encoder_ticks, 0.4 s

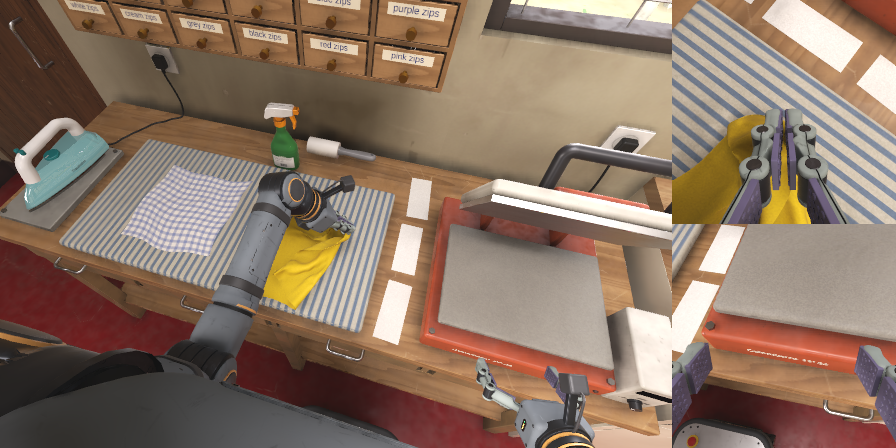R joints -60 40 134 -16 -22 -133, 324 -238 969, 77 17 -61, 19 -98 -4, 106. L joints 8 1 92 29 -77 127, 545 120 934, 35 -45 -82, -79 -62 0, 2. Torso joints 867. Camera 120 19 1589, 54 16 -83, 29 -96 0
1363,2504,3575,1865,1799,536,106,2137,2062,3090,2375,1167,3497,2,867

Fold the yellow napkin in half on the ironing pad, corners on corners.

1363,2503,3575,1867,1799,533,106,2103,2005,3084,2325,1201,3477,5,867
